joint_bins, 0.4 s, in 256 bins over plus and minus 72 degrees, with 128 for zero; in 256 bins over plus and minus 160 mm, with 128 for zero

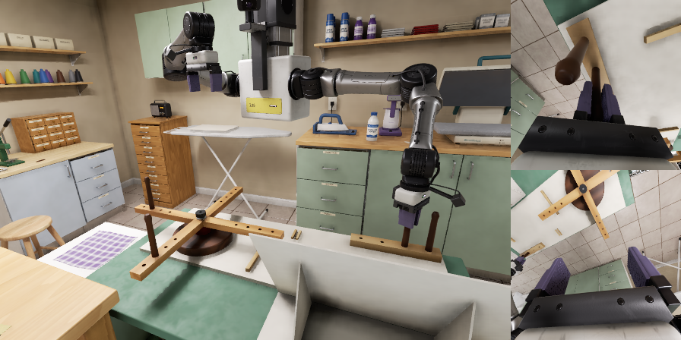R joints 103 -1 -77 72 -81 106 -104, 508 99 497, 0 0 -100, 0 -100 0, 94. L joints 64 93 -99 86 94 -55 -113, 304 682 118, 0 0 -100, 97 -25 0, 16. Torso joints 668. Base. Camera 1084 787 520, -72 -61 -33, -64 77 -4

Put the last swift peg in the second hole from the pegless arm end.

128 128 128 128 128 128 128 255 133 137 140 140 124 112 133 0 128 128 128 128
